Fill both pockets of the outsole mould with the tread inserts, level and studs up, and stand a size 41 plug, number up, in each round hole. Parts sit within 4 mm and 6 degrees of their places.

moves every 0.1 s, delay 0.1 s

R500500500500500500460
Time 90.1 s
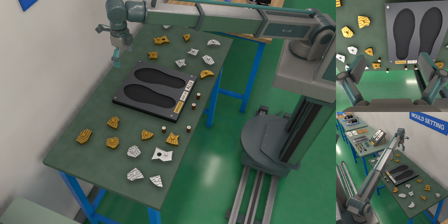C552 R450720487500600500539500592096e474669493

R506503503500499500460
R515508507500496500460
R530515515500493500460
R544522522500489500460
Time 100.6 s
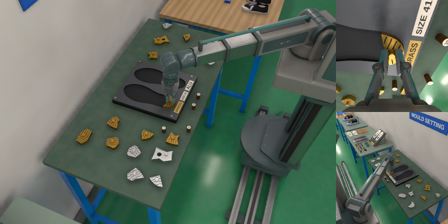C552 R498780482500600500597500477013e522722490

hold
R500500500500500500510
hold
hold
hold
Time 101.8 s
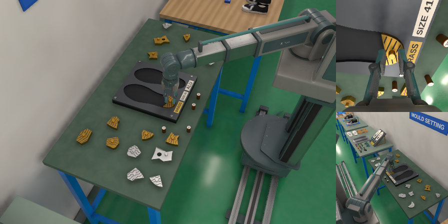C552 R498780482500600500597500477024e522722490

R500459500
R500469500
hold
hold
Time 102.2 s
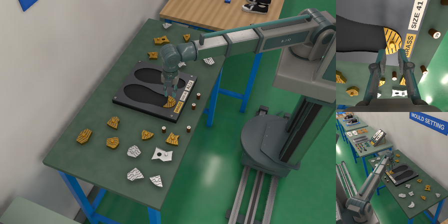C552 R498768482500600500597500477024e522712490

hold
hold
hold
B500506497
B500518492
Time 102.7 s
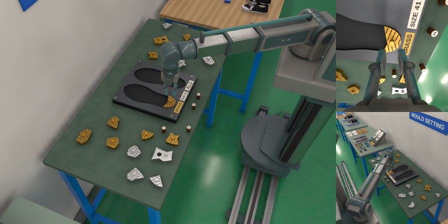C552 R498766482500600500597500477024e522710490

B500531486
B500542481
B499551476
B497558473
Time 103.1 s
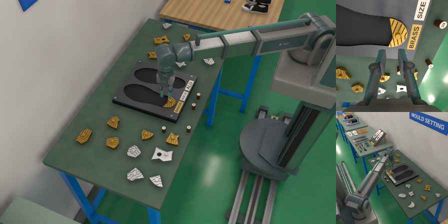C552 R492766478500600499596500474024e516711485

B496563471
B495565470
B494564470
B493561472
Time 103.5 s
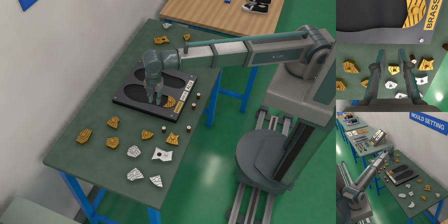C552 R479766469500600499594500465024e504711474

B492555475
B492546478
B493536482
B495524488
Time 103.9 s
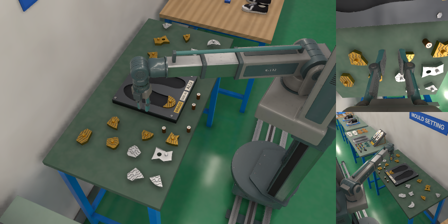C552 R468766460500600500591500458024e493711464

B498512494
hold
hold
hold
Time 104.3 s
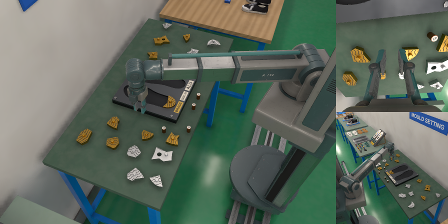C552 R465766458500600500590500456024e490711461

hold
hold
hold
R498500499500500500510
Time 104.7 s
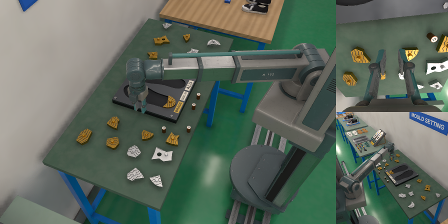C552 R465766459500600500590500456024e490711461

R488498496500499500500
R475496492500498500500
R456496486500497500500
R439497481500496500500
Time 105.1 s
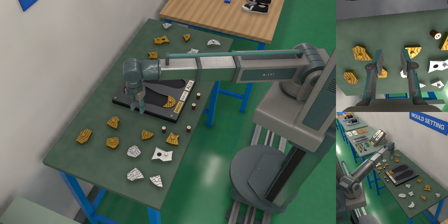C552 R461765457500600500590500457034e487710460

R426499477500495500500
R419500474500495500500
R416500473500495500500
R415500473500495500500
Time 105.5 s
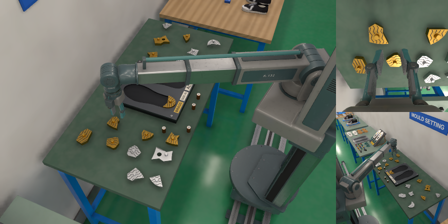C552 R438765450500600500592500462034e466709454

R416502473500495500500
R421504475500495501500
R433507479500495501500
R448509484
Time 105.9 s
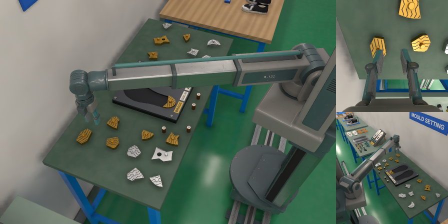C552 R412766442501600500594499467034e440710446

R467508490
R483505494
hold
hold
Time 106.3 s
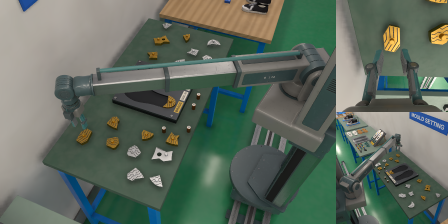C552 R402768439500600500595500469034e427712443

hold
hold
R500515500
R500529499
R500541499
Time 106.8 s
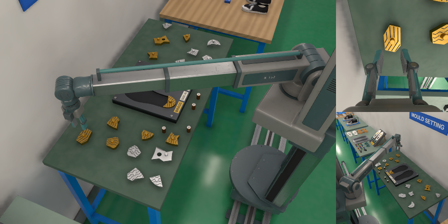C552 R402770438500600500595500469034e426712442

R500543499
R501536499
R501528500
R500517500
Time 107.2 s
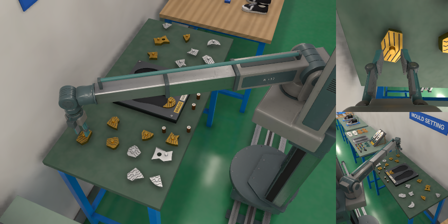C552 R402782438500600500595500469034e426724442

hold
hold
hold
hold
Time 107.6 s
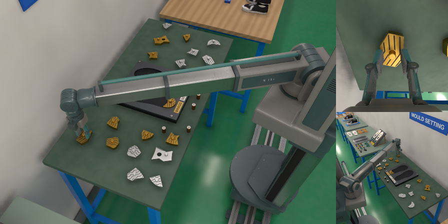C552 R402785438500600500595500469034e426727442

R500500500500500500467
hold
hold
hold
hold
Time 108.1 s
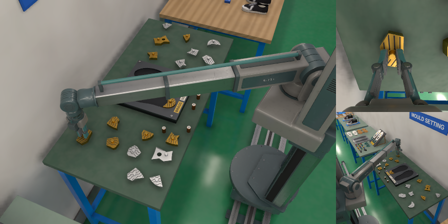C552 R402785438500600500595500469014e426728442

hold
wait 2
R500486500
R501472501500498500500
R508460504500492500500
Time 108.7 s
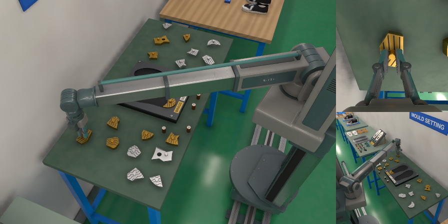C552 R402785438500600500595500469013e426727442

R516455508500483500500
R528459515500471500500
R537466520500460500500
R545475525500452500500
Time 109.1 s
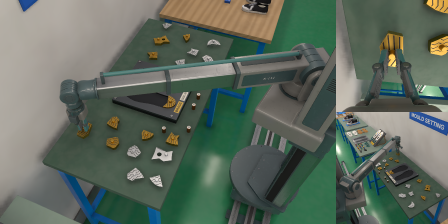C552 R405773440500600500599500484013e430716444

R549484527500447500500
R551492528500445500500
R552496528500443499500
R552497528500443499500
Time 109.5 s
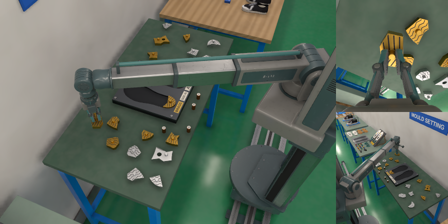C552 R420767448500600500593500537013e445711451

R552498529500443500500
R552498529500443500500
R553498528500442500500
R553498528500442500500
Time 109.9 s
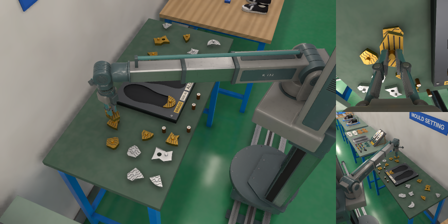C552 R436767457500600500555500584013e461711459

R552499528501442500500
R552499528501443500500
R552499528501443500500
R553498529500443500500
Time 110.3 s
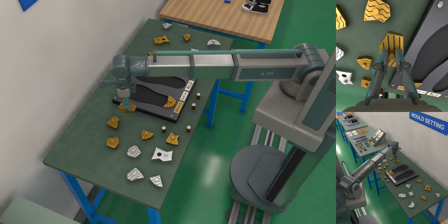C552 R453767466500600500495500600013e478711467

R553498529500442499500
R553499528500442499500
R552500528500443500500
R550503527500444500500
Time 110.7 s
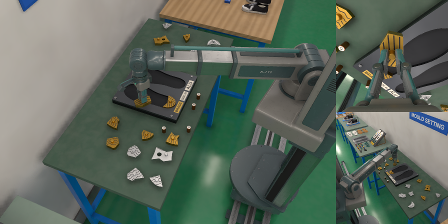C552 R469767475500600500438500578013e494711475

R548506526500447500500
R541509522501455500500
R532510517501465500500
R520507511500478500500
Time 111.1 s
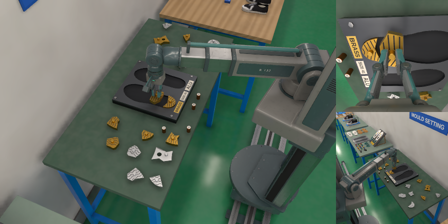C552 R484769483500600500405500532013e509713482

R510504506500488500500
hold
hold
hold
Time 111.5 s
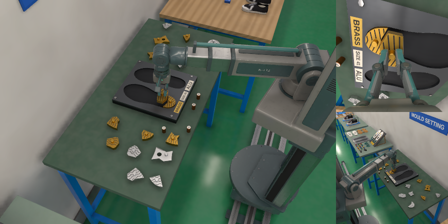C552 R489771486500600500401500513013e514715484

hold
R500505500
R501512500
R501517500
R501517500
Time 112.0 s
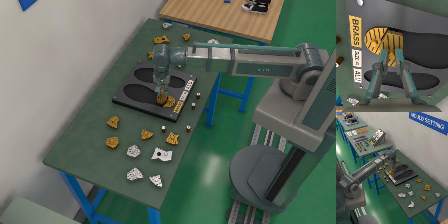C552 R489773486500600500401500513013e514716484

R500516500
R500516500
R500512500
hold
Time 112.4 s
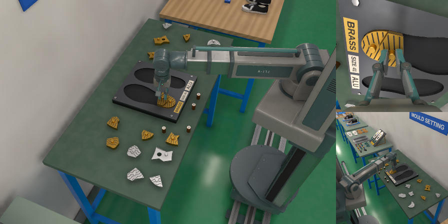C552 R489779486500600500401500513013e515721484

hold
hold
R500500500500500500510
hold
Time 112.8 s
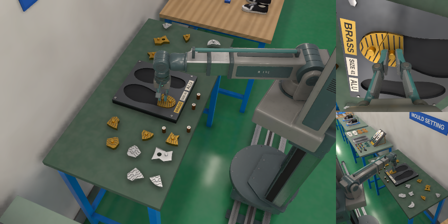C552 R489780486500600500401500513013e515723484

hold
hold
hold
hold
R500487500
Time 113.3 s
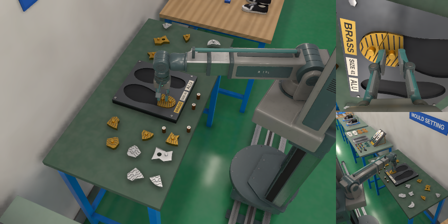C552 R489780486500600500401500513024e514723484

R500475502500500500509
R500464512500499500500
R499462525500498500500
R497467544500497500500
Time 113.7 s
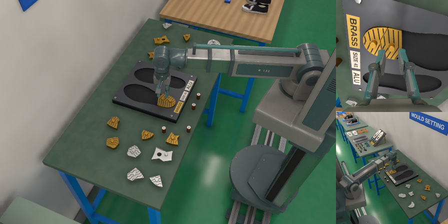C552 R489773487500600500401500512028e515718484

R496475560500496500500
R495485573500495500500
R495493580500495500500
R495497584500495500500
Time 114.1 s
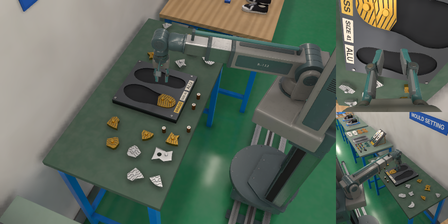C552 R488765506500600500400500508033e513710498

R495499585501495500500
R495499585501495500500
R495500585501495500500
R495500586501495500500
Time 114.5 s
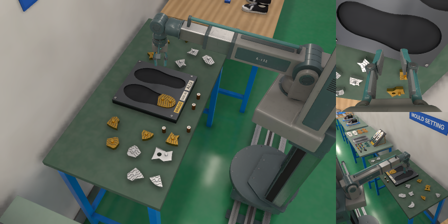C552 R487765532500600500400500503033e511710521

R495500586501494500500
R495500586501494500500
R495501585500494500500
R495508585500495500500
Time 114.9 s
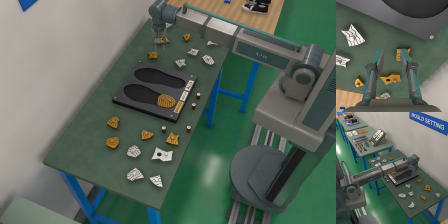C552 R485765559500600500400500496033e508710544

R495516585500495500500
R495522583501495500500
R496525579501495500500
R496526567501496500500
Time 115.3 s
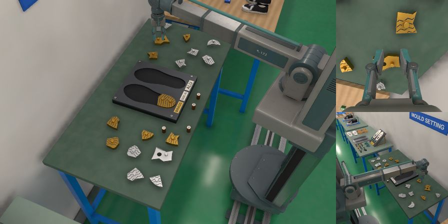C552 R484769586500600500400500491033e504713568

R497528552501497500500
R498530532
R499530517
R500527506
